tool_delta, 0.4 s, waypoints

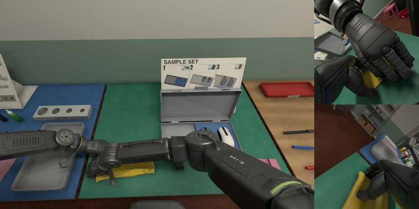R -238 672 143, 3 100 1, -99 3 -12, 49, tips 13 10 105, 18 70 105, 4 72 105, -10 69 103, -23 68 92. L -245 672 222, 4 100 1, -99 4 -11, 53, tips 12 -4 104, 18 -69 106, 3 -71 105, -11 -68 102, -23 -71 92. Base. Head 0 52. Camera 685, 0 79 61, 100 0 0

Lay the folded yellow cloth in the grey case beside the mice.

R500492503501500500478t500506500i500494500m500493500r500491500l499492500 L500493502500500500480t500499500i500507500m500507500r500508500l500506500 B500500500 E499500
